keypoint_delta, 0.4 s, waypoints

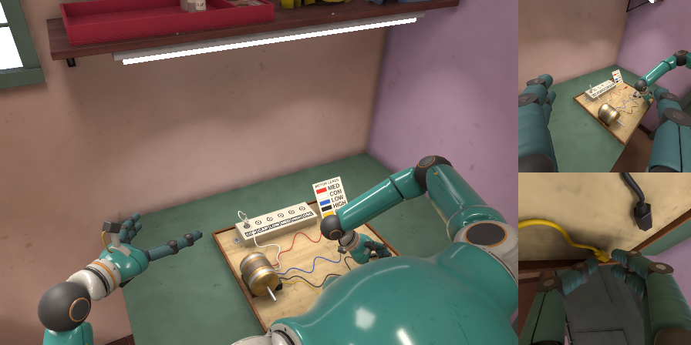R 376 914 819, 74 68 -1, 32 -34 88, 16, tips 0 -17 146, 12 17 147, -12 15 146. L -193 539 581, 43 16 89, 90 -14 -41, 126, tips 0 75 145, 12 -74 147, -12 -74 147. Base. Camera 951, 0 57 82, 100 0 0

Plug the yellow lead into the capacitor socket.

R500503502498501496501498504t500500500i500500500m500500500 L500500500 B500500500
